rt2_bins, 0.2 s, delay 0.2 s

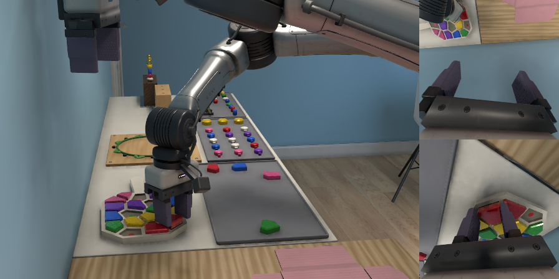R 537 -36 885, 0 1 -100, 60 80 1, 39. L 614 120 1211, 0 0 -100, 0 100 0, 94. Base. Camera 333 907 1345, 13 -94 -31, -99 -14 0

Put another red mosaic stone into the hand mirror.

0 128 128 127 128 128 128 108 128 128 128 128 128 128 0 128 128 128
